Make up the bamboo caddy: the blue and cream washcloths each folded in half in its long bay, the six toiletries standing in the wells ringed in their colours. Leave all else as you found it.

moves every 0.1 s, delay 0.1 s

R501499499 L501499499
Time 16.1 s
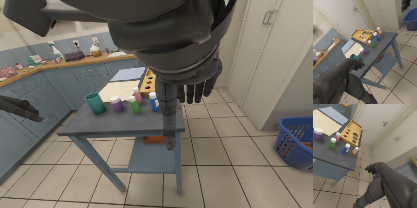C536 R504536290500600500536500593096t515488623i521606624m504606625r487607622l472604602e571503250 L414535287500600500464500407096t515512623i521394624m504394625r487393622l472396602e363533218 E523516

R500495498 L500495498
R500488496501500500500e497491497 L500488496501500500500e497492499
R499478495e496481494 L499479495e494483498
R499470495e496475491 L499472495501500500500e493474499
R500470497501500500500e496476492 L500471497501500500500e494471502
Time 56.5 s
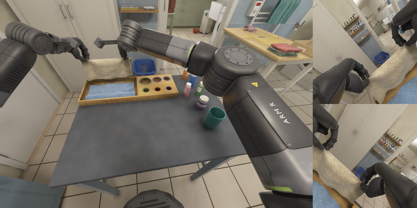C548 R460567390486593535466462586002t516540623i524558625m506556625r490543556l478542551e544537312 L414567382502593538496538407000t516459622i523445625m506445624r490457556l478458551e388561272 E491537

hold
hold
hold
R502501498 L502501498
R502506496499500500500 L502506497499500501500
R502513493498500499500 L502512494498500501500
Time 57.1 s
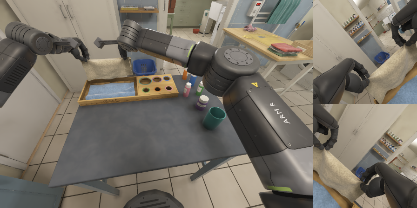C548 R460567390486593535466462586002t516540623i524558625m506556625r490543556l478542551e544537312 L414567382502593538496538407000t516459622i523445625m506445624r490457556l478458551e388561272 E491537

R502518490497500499500 L503518490497500501500
R503522485495500498500 L504523485496500501500
R504525480494500497500 L505525481494500501500
R504525476493500497500 L505525477492500500500
R505525474492500497500 L505524475491500500500
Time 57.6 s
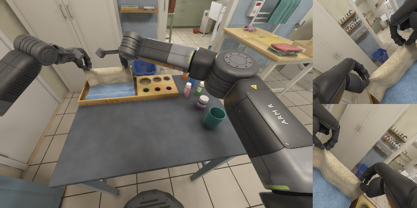C548 R460577384489595529465469588002t516540623i524558625m506556625r490543556l478542551e546540312 L415578376501595532496532405000t516459623i523445625m506445624r490457556l478458551e386565269 E491537

R505525474492500497500 L505525474491500500500
R505525474492500497500 L506525475491500501500e493504490
R505524476492500497500 L505525476492500501500
R504522479493500497500 L504521479493500500500
R503520482494500498500 L504519482493500500500
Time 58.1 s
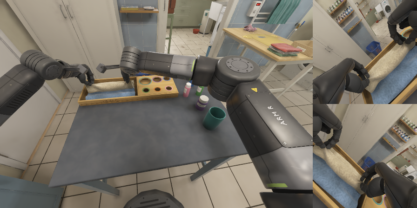C548 R463591371494599516464483592002t516540623i524557625m506556624r490543556l478542551e550543313 L418591364500598518496518402000t516459623i523445625m506445624r490457556l478458551e382569263 E491537

R503515486495500498500 L503515487494500500500
R503509491496500499500 L503510491496500500500
R502506494497500499500 L502506494
L501502497499500501500
Lt501488496
